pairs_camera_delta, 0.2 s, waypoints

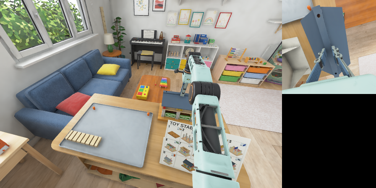R 321 -12 872, 1 75 66, 23 -65 73, 23. Base. Camera 810, 0 -77 -63

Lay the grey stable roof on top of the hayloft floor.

position x=+0 y=+3 z=+3 rotation rx=-0.2 ry=+0.0 rz=+0.0 grip=-9 | base forward=+0 left=+0 turn_left=+0.0
